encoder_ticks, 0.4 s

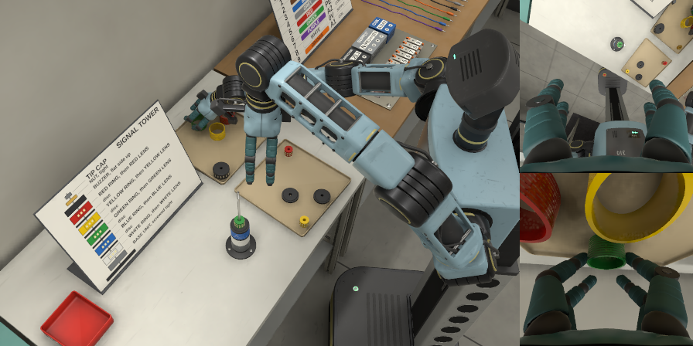R joints 56 31 -52 44 -144 45 122, 721 -390 42, 62 -18 -77, 29 96 0, 45, tips 19 -30 131, 19 31 131, -19 23 130, -19 -22 130. L joints 151 6 -134 55 -26 106 -57, 469 99 516, 0 0 -100, 0 -100 0, 112, tips 19 66 131, 19 -66 131, -19 -66 131, -19 66 131. Torso joints 709. Base. Camera 421 740 1331, 5 -58 -81, -100 -9 0
2681,2397,1460,2552,412,2565,3441,45,19,-30,131,19,31,131,-19,23,130,-19,-22,130,3767,2120,526,2675,1756,3256,1402,112,19,66,131,19,-66,131,-19,-66,131,-19,66,131,709,0,0,2048

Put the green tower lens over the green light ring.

2688,2479,1477,2738,447,2679,3432,30,19,-25,130,19,23,130,-19,23,130,-19,-23,130,3768,2120,526,2676,1756,3256,1402,112,19,66,131,19,-66,131,-19,-66,131,-19,66,131,709,0,0,2048
